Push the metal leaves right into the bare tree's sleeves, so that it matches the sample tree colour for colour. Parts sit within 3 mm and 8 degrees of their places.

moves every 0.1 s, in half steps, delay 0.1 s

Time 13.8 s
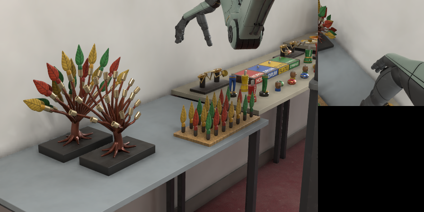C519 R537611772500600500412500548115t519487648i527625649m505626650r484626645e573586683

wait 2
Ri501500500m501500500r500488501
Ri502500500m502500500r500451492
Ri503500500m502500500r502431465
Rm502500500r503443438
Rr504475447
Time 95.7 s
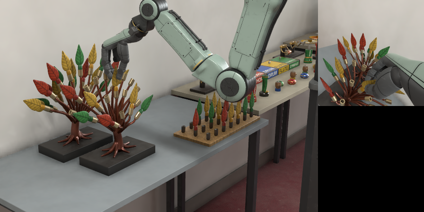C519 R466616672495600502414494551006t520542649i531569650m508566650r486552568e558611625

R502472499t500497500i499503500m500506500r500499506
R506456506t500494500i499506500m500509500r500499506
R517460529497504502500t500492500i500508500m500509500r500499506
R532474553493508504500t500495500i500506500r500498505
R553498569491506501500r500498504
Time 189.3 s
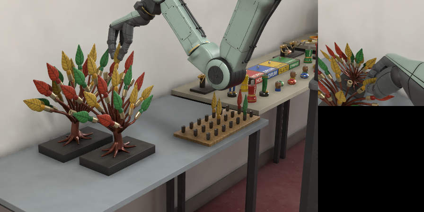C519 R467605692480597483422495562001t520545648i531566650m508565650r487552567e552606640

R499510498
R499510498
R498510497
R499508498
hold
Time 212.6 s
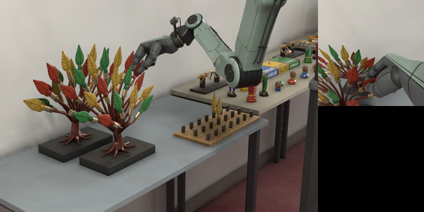C519 R483623712450569447430503571001t519546649i531565650m508567650r487551567e566608645

R500504496t500501500i500499500m500499500
Rt500499500i500501500m500501500
hold
Ri500501500m500501500
Rt500499500i500501500m500501500
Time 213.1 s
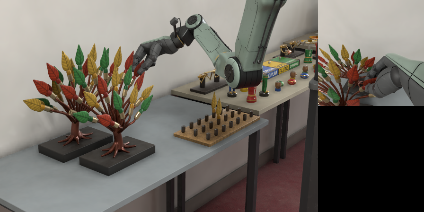C519 R483624711450569447430503571004t519544649i531566651m508569650r487551567e566608645

Rt500496500i500505500m500505500
R505494504t500498500i500502500m500502500r500499501
R514478515t500496500i500506500m500504500r500498504
R525470530502500499500t501494500i499507500m500506500r500498507
R537478546505502497500t501492500i499509500m500509500r500498507
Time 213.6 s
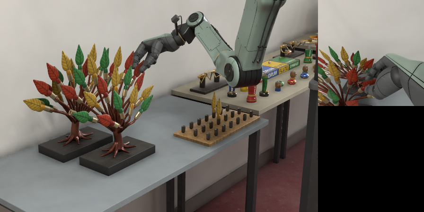C519 R485621713450569447430503571013t519540649i531572651m508573650r487550570e566607646

R551494558511504496500t500494499i500506499m500506500r500499507
R563516563515504491500m500502500r500500505
R570530563519504489500
R575538560520502486500t500499500
R577542554520500483500r500500501
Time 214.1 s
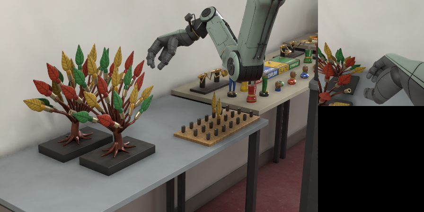C519 R502624730454578459432498573027t519533648i531579650m508580650r487549579e569605653

R576542553522498482500
R576542550522498482500
R579544546519498482500
R581544545519496482500
R581542545520496479500
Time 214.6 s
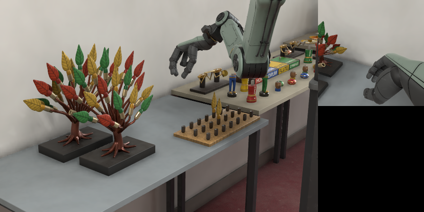C519 R524637745468591474430496571028t519533648i531579650m508580650r487549580e574603657

R580544543522496478500
R580544543522496478500
R580542541519496477500
R576540538518494475500
R567534534517494478500
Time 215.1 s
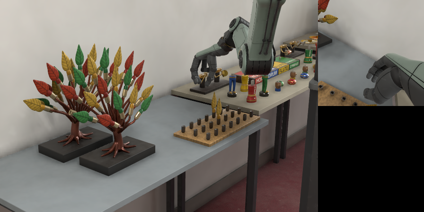C519 R548649758488599491426497567028t519533648i531579650m508580650r487549580e579602661

R552526525515496482500
R532516514509498488500
R513506506
R503500501
hold
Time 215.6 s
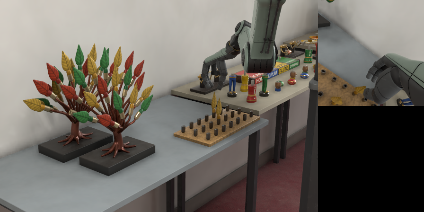C519 R558654764500600500424500565028t519533648i531579650m508580650r487549580e581601662

hold
R498522501t500502500i500498500m500497500
R498546501502498499500t500505500i500496500m500495500
R500560500m500495500
R500564500t500504500i500496500m500495500
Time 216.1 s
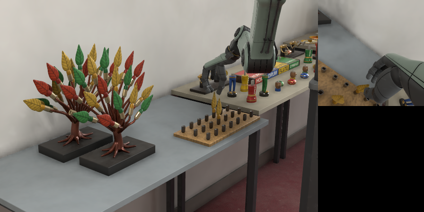C519 R558661764500600500423500564021t519536649i531576650m508576650r487549580e581601662

R500556500t500504500i500496500m500495500
R500540500t500504500i500496500m500495500
R500520500t500504500i500496500m500495500
Rt500504500i500496500m500495500
Rt500504500i500495500m500494500
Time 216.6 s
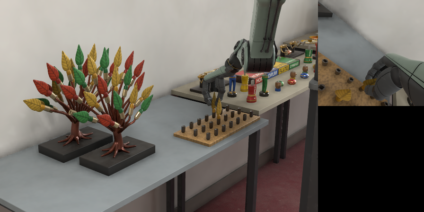C519 R558672764500600500423500564008t519542649i531570650m508568650r487549580e581600663

Rt500504500i500495500m500494500
Rt500499500i500495500m500499499
Rt500501500i499500500m500498499
R500498500t500506498i499499499m500497498r500500499
R500478500t501511497i499498499m500495498r500500496
